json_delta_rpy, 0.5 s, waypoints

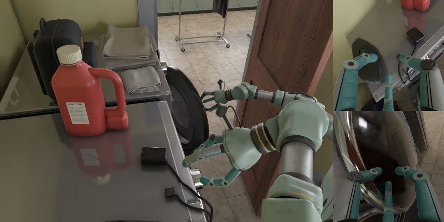R 696 -460 1073, 82 14 -56, -51 -26 -82, 35, tips 0 -25 147, 23 13 147, -22 13 147. L 380 249 1476, 69 32 -64, 42 -91 0, 59, tips 0 37 147, 32 -19 147, -32 -19 146. Camera 220 620 1963, 43 -64 -63, -83 -55 0

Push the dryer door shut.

{"right": {"position": {"x": 43.0, "y": 87.3, "z": -0.5}, "rotation": {"roll": 2.8, "pitch": 1.8, "yaw": -0.6}, "grip": 0.26, "thumb": {"thumb_x": 0.0, "thumb_y": -1.3, "thumb_z": 0.5}, "index": {"index_x": 0.1, "index_y": 0.1, "index_z": 0.0}, "middle": {"middle_x": -0.1, "middle_y": -0.1, "middle_z": -0.1}}, "left": {"position": {"x": 0.7, "y": 1.2, "z": -0.5}, "thumb": {"thumb_x": 0.0, "thumb_y": 0.1, "thumb_z": 0.0}, "index": {"index_x": 0.1, "index_y": -0.1, "index_z": -0.1}, "middle": {"middle_x": -0.1, "middle_y": 0.0, "middle_z": -0.1}}}
